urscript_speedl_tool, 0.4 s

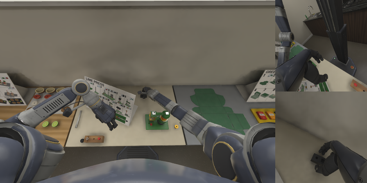R 56 817 472, -25 97 1, 1 0 100, 44, tips 15 17 124, 24 76 125, 6 76 125, -10 41 66, -22 39 60. L -162 550 138, -7 98 -16, -86 2 50, 48, tips 15 -15 124, 24 -78 126, 6 -78 125, -10 -40 66, -21 -39 59. Base. Head 0 58. Camera 847, 0 85 53, 100 0 0

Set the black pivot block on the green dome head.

speedl(in_tool([-0.005, 0.000, 0.018, 0.00, 0.00, 0.00]), a=5) # right
rq_move(140) # right
set_thumb([0.000, 0.000, 0.000]) # right
set_index([0.000, -0.003, 0.000]) # right
set_middle([0.000, 0.000, 0.000]) # right
set_ring([0.000, 0.000, 0.000]) # right
set_little([0.000, 0.000, 0.000]) # right
speedl(in_tool([0.000, 0.000, 0.000, 0.00, 0.00, 0.00]), a=5) # left
rq_move(126) # left
set_thumb([0.000, 0.000, 0.000]) # left
set_index([0.000, 0.000, 0.000]) # left
set_middle([0.000, 0.000, 0.000]) # left
set_ring([0.000, 0.000, 0.000]) # left
set_little([0.000, 0.000, 0.000]) # left
set_base([0.000, 0.000, 0.000])
set_head([0.00, 0.00])
